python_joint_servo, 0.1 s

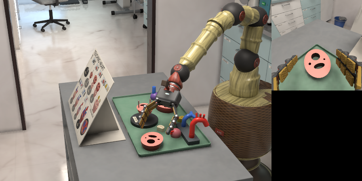R joints -6 -11 75 58 86 13 86, 796 146 73, 78 31 -54, 37 -93 0, 110. Torso joints 25. Base. Camera 1688 1173 870, -56 -71 -42, -79 62 -1
arm.servo_j([-0.109, -0.189, 1.317, 1.011, 1.500, 0.224, 1.495])
arm.gripper.move(0.110)
torso.move(0.025)
base.move(0.000, 0.000, 0.000)

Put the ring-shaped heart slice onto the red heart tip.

arm.servo_j([-0.117, -0.166, 1.402, 0.904, 1.560, 0.214, 1.452])
